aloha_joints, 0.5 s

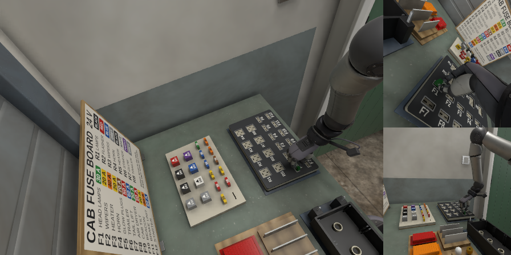R joints 127 25 -42 133 -50 57 11, 298 -351 56, 0 0 -100, 100 -5 0, 0, tips 13 32 104, 13 47 105, 5 38 54, -9 36 48. Torso joints 825. Base. Camera 619 -99 737, -7 -64 -77, -93 32 -19
[2.218, 0.443, -0.727, 2.329, -0.877, 0.994, 0.191, 0.00, 0.013, 0.032, 0.104, 0.013, 0.047, 0.105, 0.005, 0.038, 0.054, -0.009, 0.036, 0.048, 0.825, 0.000, 0.000, 0.000]

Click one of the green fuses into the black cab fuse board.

[2.188, 0.462, -0.704, 2.308, -0.862, 0.994, 0.178, 0.00, 0.017, 0.056, 0.094, 0.019, 0.023, 0.093, 0.005, 0.038, 0.053, -0.009, 0.036, 0.047, 0.825, 0.000, 0.000, 0.000]
